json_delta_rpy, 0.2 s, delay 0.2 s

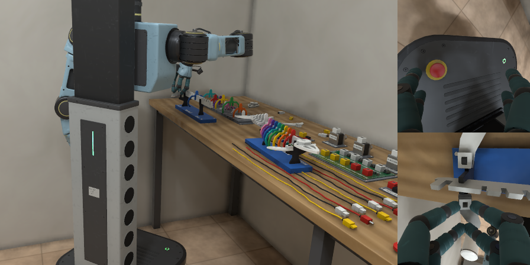R 472 44 856, 2 33 -94, -61 -75 -27, 11, tips 18 -12 130, 19 16 131, -19 7 131, -19 -4 130. L 126 108 345, 19 -50 -85, -5 -87 50, 112, tips 19 66 131, 19 -66 131, -19 -66 131, -19 66 131. Base. Camera -1116 -833 1173, 87 41 -27, 44 -90 5

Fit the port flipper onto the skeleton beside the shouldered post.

{"right": {"position": {"x": 0.9, "y": 1.5, "z": -0.5}, "grip": 0.00}}
